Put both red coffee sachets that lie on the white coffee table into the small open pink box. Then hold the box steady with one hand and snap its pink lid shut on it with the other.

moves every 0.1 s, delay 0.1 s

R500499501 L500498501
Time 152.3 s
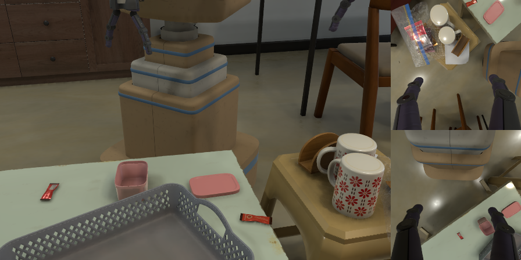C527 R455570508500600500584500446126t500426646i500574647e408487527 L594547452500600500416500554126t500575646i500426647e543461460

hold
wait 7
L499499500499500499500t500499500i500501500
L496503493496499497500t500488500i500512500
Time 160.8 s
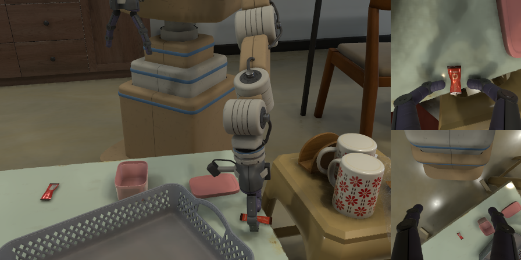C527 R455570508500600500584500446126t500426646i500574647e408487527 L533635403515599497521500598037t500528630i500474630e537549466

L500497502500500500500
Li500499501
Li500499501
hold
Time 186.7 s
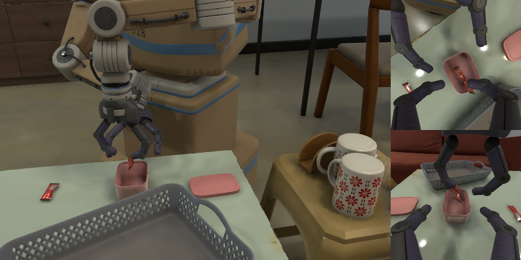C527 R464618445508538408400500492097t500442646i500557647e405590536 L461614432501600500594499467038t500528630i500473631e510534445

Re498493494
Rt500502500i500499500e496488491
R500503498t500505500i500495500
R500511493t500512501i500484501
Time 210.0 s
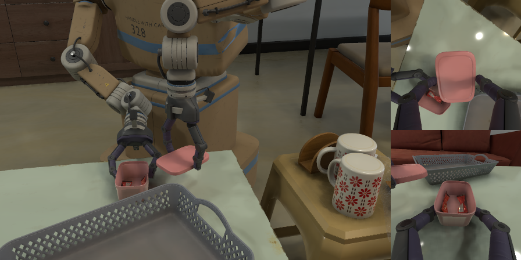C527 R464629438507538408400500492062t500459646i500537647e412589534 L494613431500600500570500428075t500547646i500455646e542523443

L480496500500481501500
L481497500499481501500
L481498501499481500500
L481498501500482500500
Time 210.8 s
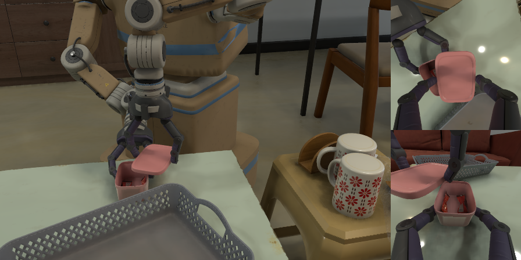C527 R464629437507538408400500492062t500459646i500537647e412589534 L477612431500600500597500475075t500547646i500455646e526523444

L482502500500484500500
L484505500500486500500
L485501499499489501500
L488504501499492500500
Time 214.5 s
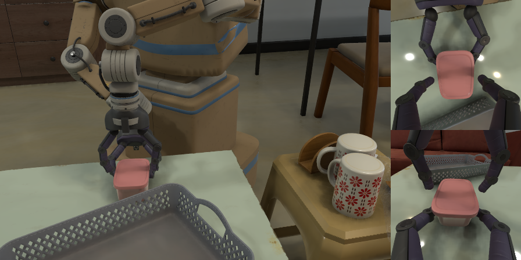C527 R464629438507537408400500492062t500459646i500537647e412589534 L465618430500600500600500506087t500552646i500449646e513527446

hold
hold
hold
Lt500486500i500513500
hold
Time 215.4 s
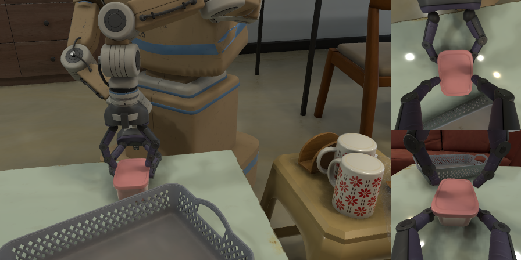C527 R464629438507538408400500492062t500459646i500537647e412589534 L465616430500600500600500506059t500539646i500463646e513526446

Lt500495500i500504500
Lt500495500
Lt500498500i500502500
Lt500495499i500507499
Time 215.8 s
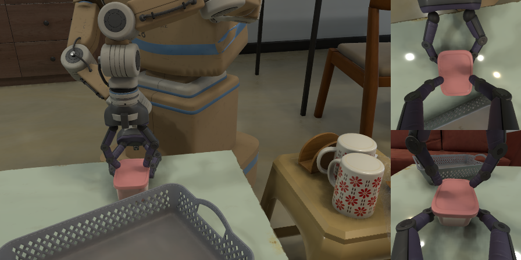C527 R464629438507538408400500492062t500459646i500537647e412589534 L465616430500600500600500506048t500533646i500469646e513526446

Lt500498500i500503500
Lt500494499i500508499
Lt500500501i500497500
Lt500501500
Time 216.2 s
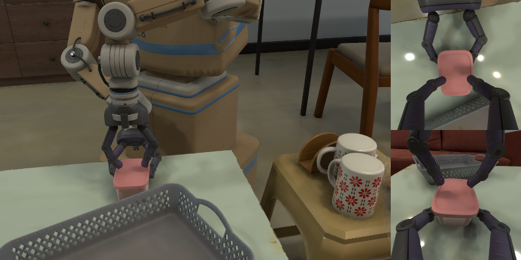C527 R464629438507538408400500492062t500459646i500537647e412589534 L465616430500600500600500506041t500530646i500473646e513526446

Li500495501
hold
L500499501
hold
L500500501
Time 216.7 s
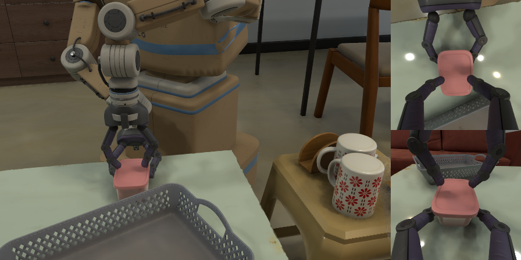C527 R464629438507538408400500492062t500459646i500537647e412589534 L465616430500600500600500506044t500530646i500470647e513526446

L500501501
L500501501
L500501501
L500501502
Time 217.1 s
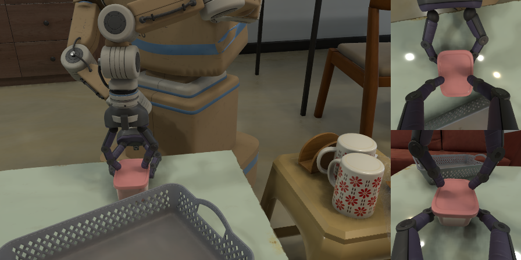C527 R464629438507538408400500492062t500459646i500537647e412589534 L465617430500600500600500506044t500530646i500470647e513527446

L500502502
hold
hold
hold
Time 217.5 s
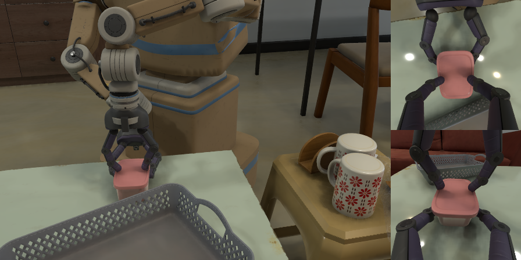C527 R464629438507538408400500492062t500459646i500537647e412589534 L465618430500600500600500506044t500530646i500470647e513528446

L500499501
L500501501
L500504501
L501506501
L501509501
L501510501
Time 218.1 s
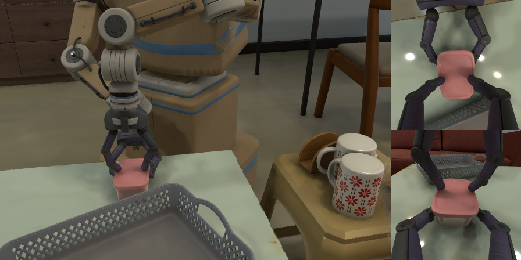C527 R464629438507537408400500492062t500459646i500537647e412589534 L465619430500600500600500506044t500531646i500470646e513528445

L502511501i500500501
L502511500t500496500i500505500
Lt500493499i500509499
hold
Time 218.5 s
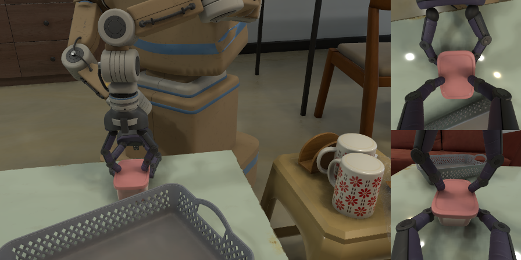C527 R464629438507537408400500492062t500459646i500537647e412589534 L465619430500600500600500506044t500532645i500471645e512529446

hold
Rt500506500i500490499 L505501500t500495500i500506500
Rt500499500i500499500 L510491498t500502501i500497502
Rt500498500i500502500 L519479494t500512501i500486502
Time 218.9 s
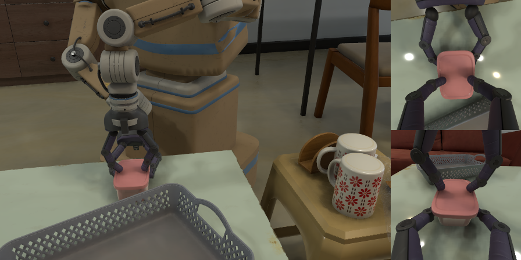C527 R464629437507537408400500492062t500459646i500537647e412589534 L465619430501600500600499506038t500529645i500475645e512529446

Rt500496500i500504500 L529469492t500515501i500482501
Rt500490500i500512500 L538471489
Rt500484500i500519500 L543476487i500493500e535479501
Rt500489500i500515500 L541482488e531481503
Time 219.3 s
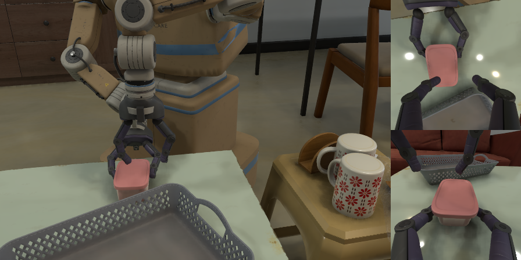C527 R464629437507537408400500492072t500453646i500542647e412589534 L476610426500600499600500506065t500542646i500460646e524523444

R500498503e501504504 L534487490
R499494511e495508507 L527493493
R498488520 L519496495
R497478529 L509498498
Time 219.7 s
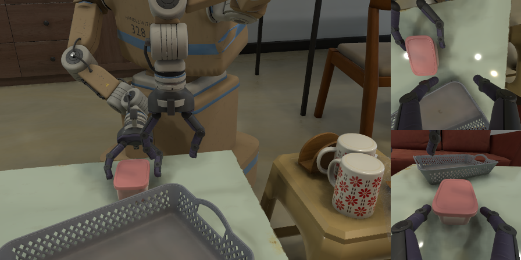C527 R464629439507538408400500492097t500443646i500557647e411591536 L491605421500600500600500506069t500543646i500458647e537517445

R497471534 L503499500
R498469536
R498473533e485487493
R498483526e491486491
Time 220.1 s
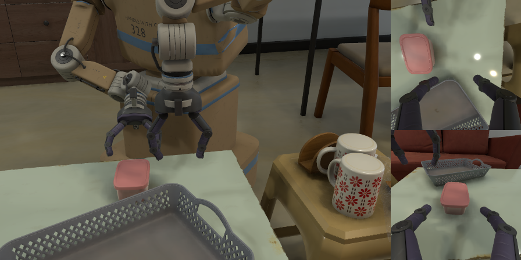C527 R463619452507538408400500492098t500442646i500557647e402590537 L493605420500600500600500506069t500543646i500458647e538517445

R499491519
R500495511
hold
hold
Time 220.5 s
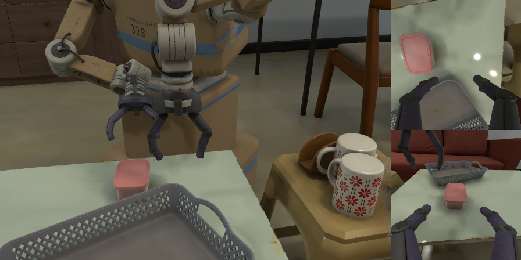C527 R463614460507538408400500492098t500442646i500557647e400585533 L493605420500600500600500506069t500543646i500458647e538517445

R500499501
hold
hold
R500499502
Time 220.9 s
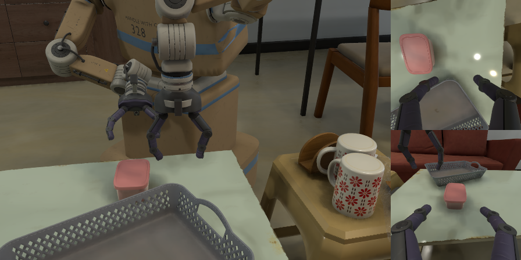C527 R463614460507538408400500492098t500442646i500557647e400585533 L493605420500600500600500506069t500543646i500458647e538517445

hold
R500499502
hold
hold
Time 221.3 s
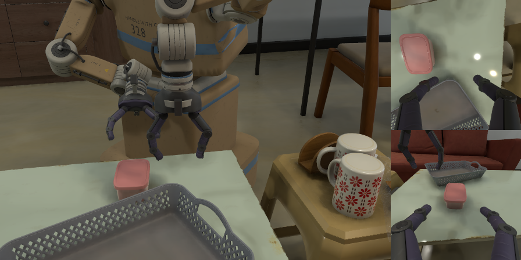C527 R463614460507538408400500492098t500442646i500557647e400585533 L493605420500600500600500506069t500543646i500458647e538517445

done
